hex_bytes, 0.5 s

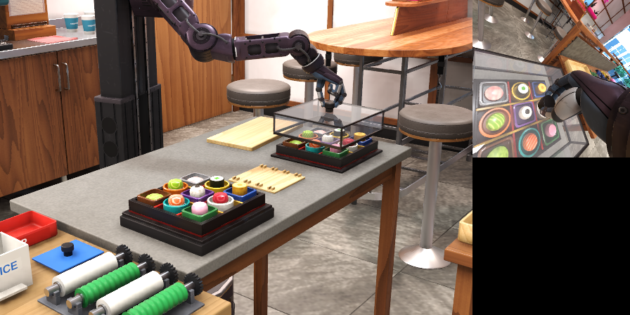R 264 451 1820, 0 100 0, 99 0 11, 21, tips 13 23 104, 20 56 105, 5 57 105, -9 36 47, -18 35 42. Base. Camera 607, 0 32 95, 100 1 0

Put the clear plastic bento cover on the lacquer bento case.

80B7EE9CC8057E17ABEDE800800800800800800800800800800800800800800800800800800
